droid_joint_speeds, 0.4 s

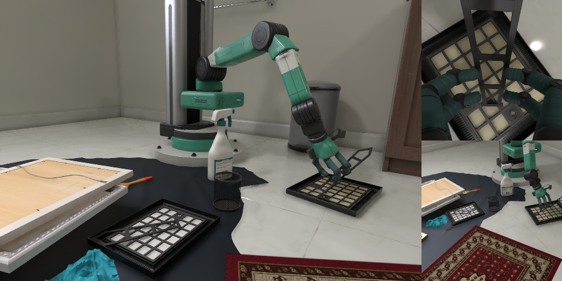R joints 24 70 80 64 30 -35, 672 -147 65, 40 32 -86, 69 -72 5, 31, tips 18 -24 131, 18 23 130, -18 23 130, -18 -23 130. Torso joints 139. Camera 772 -1086 367, -53 82 -22, 84 55 2

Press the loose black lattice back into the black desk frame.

[-0.05, 0.09, -0.11, -0.01, -0.01, 0.06, 0.83, 0.000, 0.009, -0.002, 0.000, -0.004, 0.000, 0.000, -0.004, 0.000, 0.000, 0.007, 0.000, 0.000]
